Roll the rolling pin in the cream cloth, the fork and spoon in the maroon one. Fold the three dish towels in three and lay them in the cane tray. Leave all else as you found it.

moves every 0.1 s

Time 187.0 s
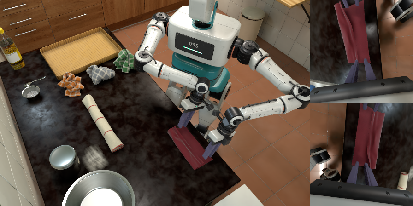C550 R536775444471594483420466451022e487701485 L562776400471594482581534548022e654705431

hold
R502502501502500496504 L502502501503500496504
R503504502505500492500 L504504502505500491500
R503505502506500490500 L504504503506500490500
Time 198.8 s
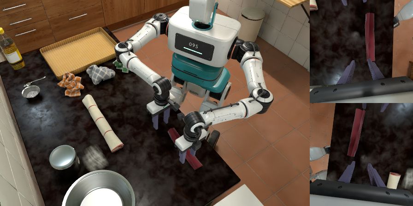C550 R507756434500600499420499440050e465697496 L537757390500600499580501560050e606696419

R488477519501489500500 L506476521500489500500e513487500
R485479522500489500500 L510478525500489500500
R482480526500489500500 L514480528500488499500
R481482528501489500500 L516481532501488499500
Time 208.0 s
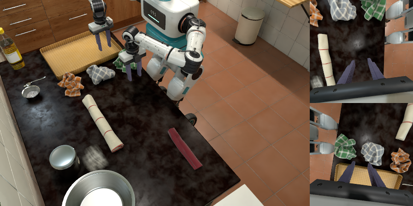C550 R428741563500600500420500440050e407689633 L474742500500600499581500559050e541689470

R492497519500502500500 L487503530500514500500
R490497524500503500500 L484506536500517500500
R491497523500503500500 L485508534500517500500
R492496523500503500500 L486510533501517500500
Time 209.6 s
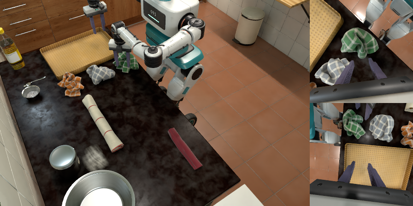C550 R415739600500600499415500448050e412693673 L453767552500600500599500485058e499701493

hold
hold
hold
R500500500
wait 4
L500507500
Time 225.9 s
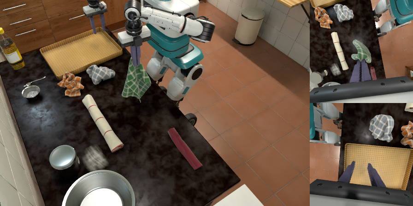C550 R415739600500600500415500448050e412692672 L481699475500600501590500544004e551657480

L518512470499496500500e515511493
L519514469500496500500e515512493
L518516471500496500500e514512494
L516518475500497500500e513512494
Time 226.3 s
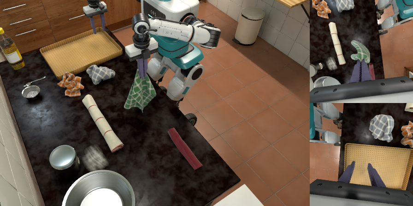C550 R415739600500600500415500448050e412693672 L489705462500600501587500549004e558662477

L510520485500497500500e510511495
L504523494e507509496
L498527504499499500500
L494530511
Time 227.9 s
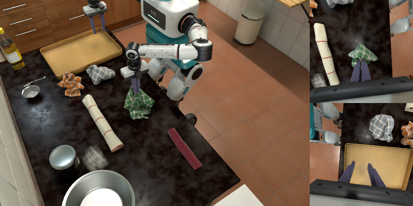C550 R415739600500600500415500448050e412692672 L476751482500600500586500552004e550675472

L487521521
L487521522
L486520522
L486520523
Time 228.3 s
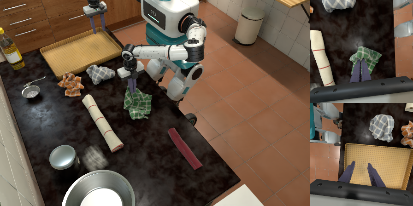C550 R415739600500600500415500448050e412692672 L471760492500600500586500552004e542676472

L485519524
L485519524e475503506
L485518524e475503507
L485517523e475506507
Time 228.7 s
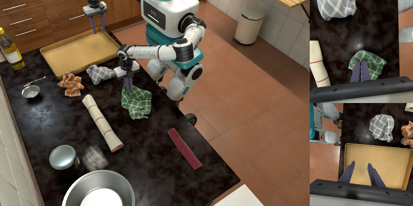C550 R415739600500600500415500448050e412693672 L464769502500600500586500552004e531678475

L485517524e475506508
L484516524e474506510
L484515525e474507511
L485513524e476508511
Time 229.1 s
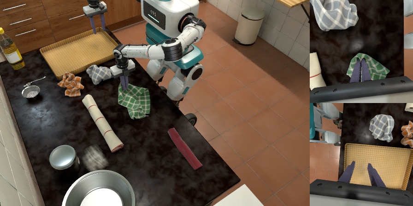C550 R415739600500600500415500448050e412692672 L457776513500600500585500552004e519681479

L491508515e486504507
hold
hold
hold
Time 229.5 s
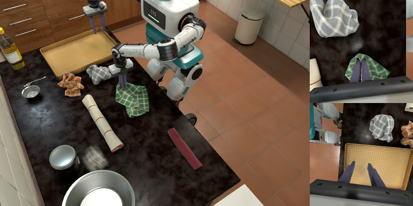C550 R415739600500600500415500448050e412692672 L455778517500600500585500552004e515682481

hold
hold
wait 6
L500493500500500500540
L500485500500500500540
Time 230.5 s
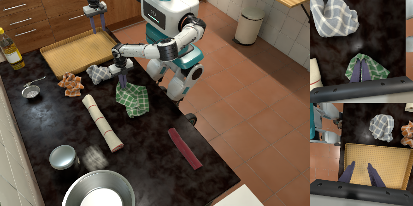C550 R415739600500600500415500448050e412692672 L455777517500600500586500552004e516682481

L500482500500500500540
L500483501500500500540
L500483500500500499540
L500483500500500499535
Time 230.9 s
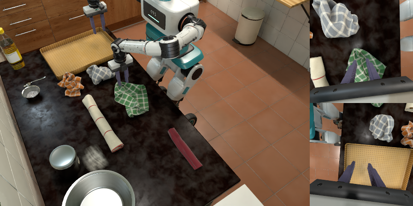C550 R415739600500600500415500448050e412692672 L455770517500600500586500552036e517678481

L500483500
L500485500
L500491500
hold
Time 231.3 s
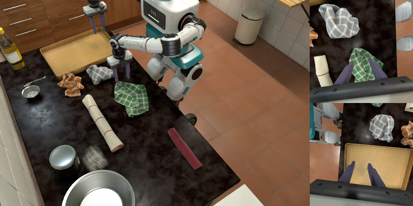C550 R415739600500600500415500448050e412692672 L455763517500600500586500552060e518676481

hold
L500500500
R501500498500500500490 L501499499500500500480e502496500
R509503485 L508497490e511495496
R519507472e491495471 L515495481
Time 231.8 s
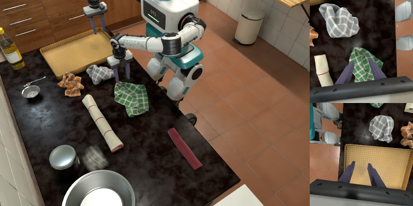C550 R417740597500600499415500448049e411692670 L456762515500600500586500552045e520675481

R523508465 L518495476
R523507465 L518494476
R523508466500500500500 L517495478500500500500
R524509466 L517497479e523499492
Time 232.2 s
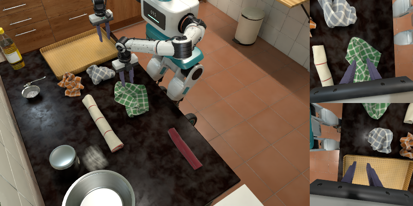C550 R427743582500600500414500448040e407691653 L464760505500600500586500552040e532675476

R524509466 L516498479e522499493
R524508467 L515498480e521501494
R524509467 L515500481e520502495
R524509466 L515500481
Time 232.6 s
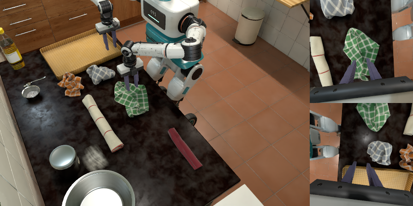C550 R437747567500600501414500448040e407690634 L471759496500600500586500552040e541676473

R525508467 L515501481
R525509467 L514502482
R525509467 L513502483
R525509468 L513503483
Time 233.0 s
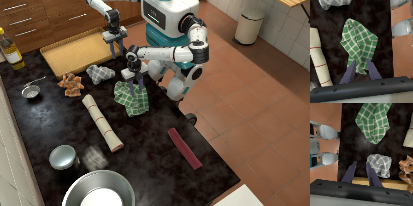C550 R448751552500600501414500448040e411691616 L477760488500600500586500552040e549678471

R525509468 L513504484
R525509468 L513505485
R526509468 L512506485
R525509470 L511506486e511501500
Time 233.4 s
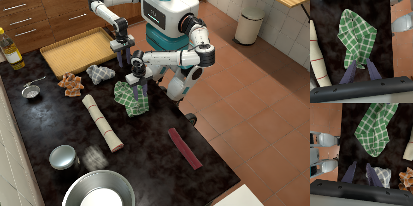C550 R458755540500600501415500448040e418693600 L482761482500600500586500552040e556681470

R515506482 L506504492e507500500
R504502495
hold
hold
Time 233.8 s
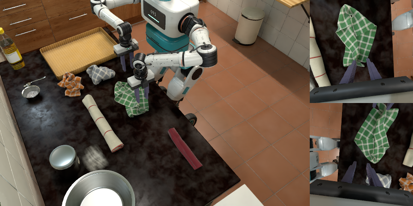C550 R463757533500600500414500448040e422693596 L484763479500600500586500552040e557681470

hold
hold
R500500500
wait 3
B499500508
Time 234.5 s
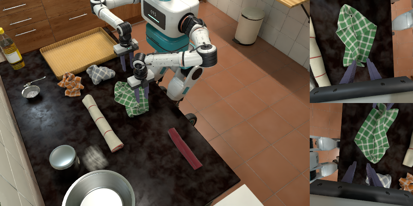C550 R463757533500600500415500448040e421693596 L484763479500600500585500552040e557681470

B499500524
L502500499 B500500541
R501500499 B501500554
R501500499 B500500562
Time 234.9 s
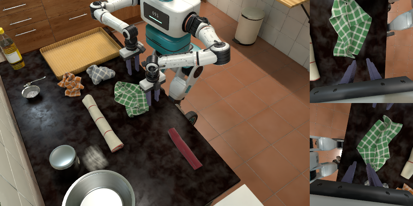C550 R473757525500600500422500437040e423693584 L502763474500600500578500563040e572681474

L501500500 B500500563
B500500558
B500500548
L499500500 B500500533
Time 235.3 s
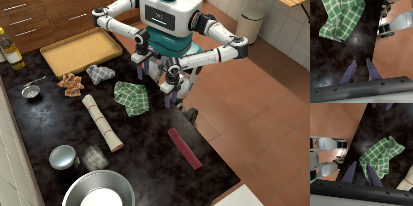C550 R487757516500600500434500425040e428693565 L523763471500600500566500575040e595681484

B500500515
R499500501 L498500500
hold
R499500500
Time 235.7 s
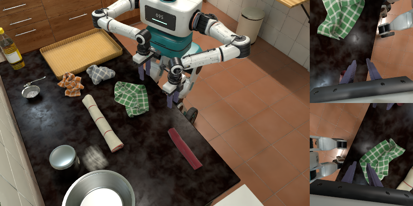C550 R487756516500600500435500424040e429693563 L524763471500600500565500576040e597681485

L500500500
hold
hold
R500502488498494501494 L501500493500496500492
R500505477496488501500 L503499485500493500500
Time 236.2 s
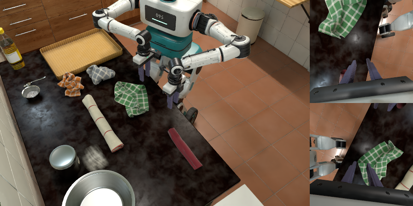C550 R487757513499600498440498420040e429693562 L525763469500600500562500578040e597681485

R500506473495486502500 L503499482500491500500
R499505472494486502500 L503499483500491500500
R499504472494486502500 L503499483500491500500
R500505473495486501500 L503499483500491500500
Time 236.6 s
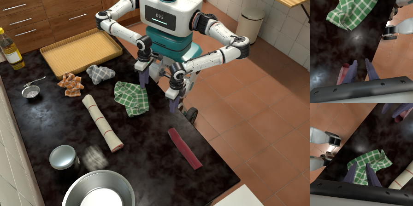C550 R487759501498599490458490410034e434694559 L526762461500600501551500586032e596681485

R500506473495486501500 L503500483499491500500
R500505472494486502500 L503500483499492500500
R501505473494486502500 L503499483500492500500
R500505473494486501500 L503499483500491500500
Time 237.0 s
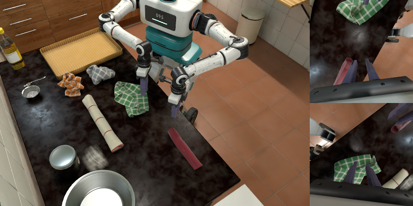C550 R487762489498598482479482404034e438696557 L527762454500600500539500592032e595682484

R500505473494486501500 L502499483500491500500
R500505473495486502500 L502499483500491500500
R501505473495485502500 L503499483499491500500
R501504474495487501500 L503499484499492500500e494496499
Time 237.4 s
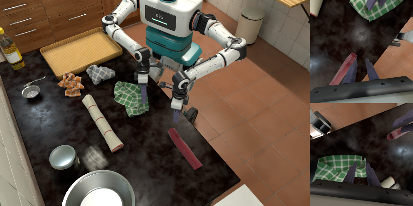C550 R487764477501597475501475403034e442698555 L528762446500600500526500597032e593682484

R500503485496492501500 L502499490e495496499
R500501495 L500499497500499500500e499499500
L500500500
hold
hold
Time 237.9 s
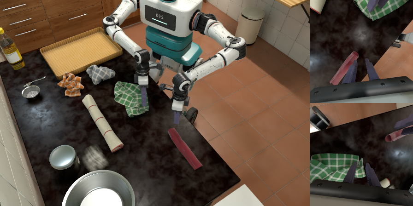C550 R487765474501596472506472404034e443698554 L529761444500600500524500597032e592682483

hold
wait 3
R500506499
R500512497
R501514496
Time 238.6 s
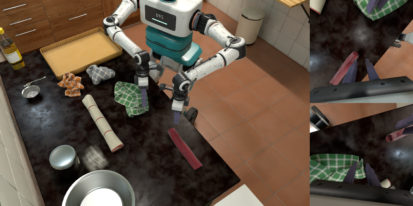C550 R487767473501596472505472404034e444700554 L529761444500600500524500597032e592682483

R500513496
R500514497
R500514496500500499500
R500513496
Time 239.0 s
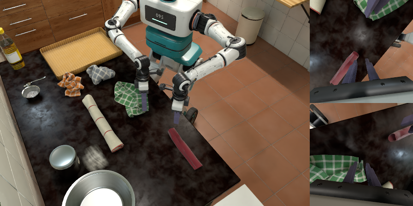C550 R487773472502596473505472404034e446703554 L529761444500600500524500597032e592682483

R501512497
R501507498
hold
R499501500
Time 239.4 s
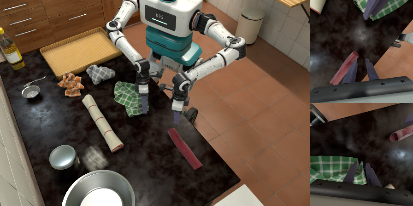C550 R487776471502596473505472404034e447705553 L529761444500600500524500597032e592682483

hold
hold
hold
R500499500500500500466
hold
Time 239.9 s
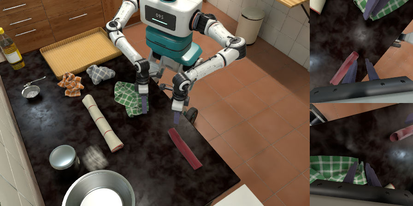C550 R487776471502596472505472404034e447705553 L529761444500600500524500597032e592682483

R500500500
hold
hold
hold
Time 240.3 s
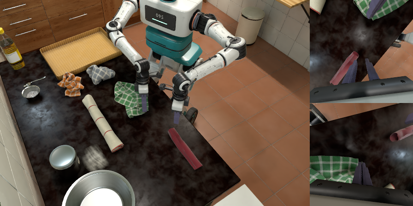C550 R487777471502596472505472404002e447705553 L529761444500600500524500597032e592682483

hold
hold
R495489501 L497501502500498500500
R490479501 L493502504500495499500
R487476503 L490503506500495499500
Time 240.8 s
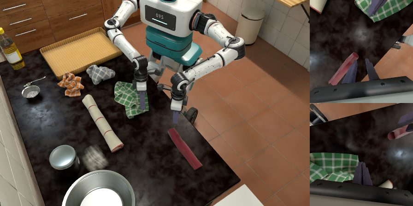C550 R484771471502596472505472404002e445703554 L527762446501600500519500598032e591681483

R487479504500501500500 L490503506500495500500
R486481505500504499500 L488503508500495500500
R484484506500507497500 L487503509500495500500
R481485508500509495500 L485504511500495500500
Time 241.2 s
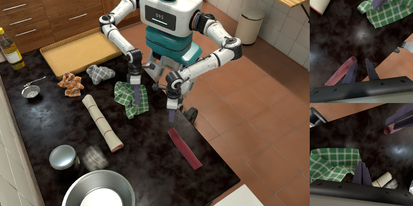C550 R478763474503596472497472404002e438698557 L521764449501600500512500599032e587681482

R479486510499510494500 L483504513500495500500
R478487511499511494500 L482504514500495500500
R477488512500511494500 L481504514500495500500e487496499
R479491513500511494500 L480504515500496501500e486496499
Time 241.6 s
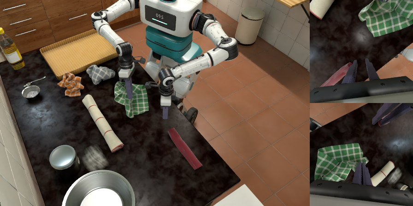C550 R468757479507595470479472406002e427697564 L513765456501600500504500600032e582681482

R481493514499510494500 L480504516500496500500e486497499
R484496513499508495500 L481504516500495500500
R486498512500506497500 L481504516500496500500
R488500512500504498500 L481505516500497500500
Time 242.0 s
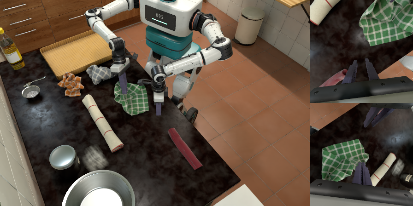C550 R462756484509594467468472410002e418697571 L506767462501600500499500600032e575680481

R490501512 L481505516500497501500
R491502512501500500500 L482505516
R491502511 L482505517501498500500e483498501
R492502511 L481505517501497500500
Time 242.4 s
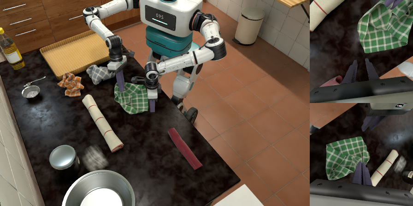C550 R457756490509594468466472410002e414698576 L497769470501600500494500600032e568680481

R493503511 L482504516500497500500
L489503510
R499501502
L500500500
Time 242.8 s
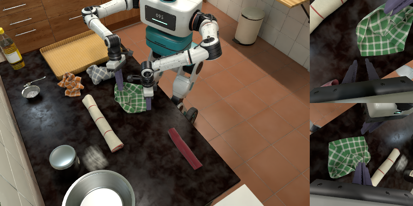C550 R456757492509594468466473410002e412698579 L493771474501600500492500600032e563680482

hold
hold
hold
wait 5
L493504504500503500500
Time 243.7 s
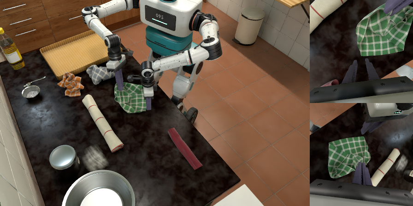C550 R456757492509594468466473410002e412698579 L492771474500600500493500600032e564680481

L485508508500505500500
L484511508500506500500
L488512506499506501500
L493513504499506501500
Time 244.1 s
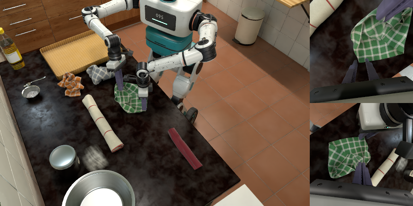C550 R456757492509594468467473410002e412698579 L486775477500600500502500600032e558683482

L496515503500505500500
L498516501e494506500
L500516500e496505500
L500510500
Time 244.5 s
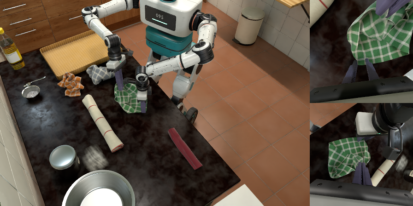C550 R456757492509594468466473410002e412698579 L486782478500600500505500600032e555686482

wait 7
L500502500
hold
L500502500
L500503500
hold
hold
hold
hold
hold
L500503500500500500492
hold
hold
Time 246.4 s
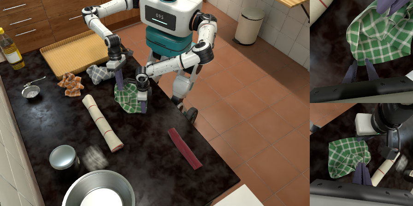C550 R456757492509594468466472410002e412698579 L486782478500600499505501600032e555686482

hold
hold
L500503500501500500492
hold
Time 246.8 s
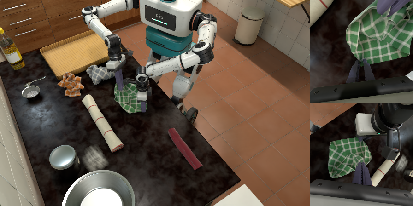C550 R456757492509594468466473410002e412698579 L486782477500600500505500600017e555687482

L501503501500500500493
hold
L501504501500500500496
hold
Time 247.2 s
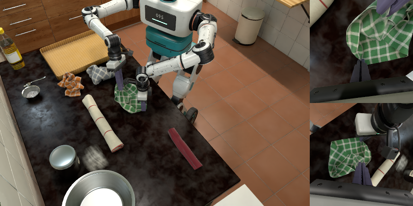C550 R456757492509594468466472410002e412698579 L486782478499600499505501600003e556686482

L501503500501500499497
hold
L501504500
hold
hold
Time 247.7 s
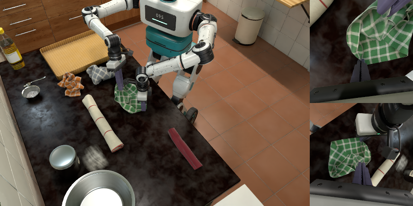C550 R456757492509594468466472410002e412698579 L486782478500600500505500600002e555687482

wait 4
L501505500
hold
L501504500
hold
hold
hold
R498497503500504499500 L501490500500504500500
R496493507501507498500 L502477499500508500500
R495490510502508498500 L502468499500509500500
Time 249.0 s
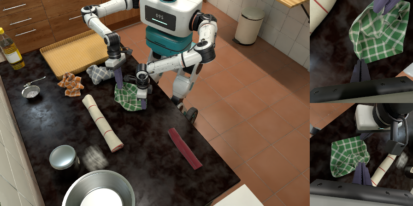C550 R455755494509594468460474412002e411698580 L486776477499600500512500599002e557685482

R496489510503508498500 L502467500500509499500
R497489510503508498500 L502468500500510499500e504483503
R497487510502508498500 L501469501500511500500e505484503
R498485512502509498500 L501469501499513501500e507485503
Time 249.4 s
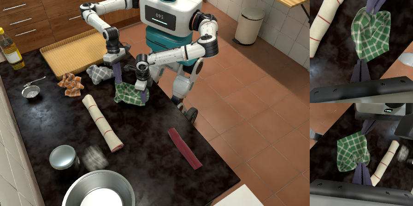C550 R453749499508595470449478417002e409695582 L487762478499600499528501596002e560678483

R500483514502509498500 L500468502498514502500
R502481515502509498500 L499468504498514502500
R504480516502510498500 L499469505498515501500
R504478517502510498500 L498469505498515502500
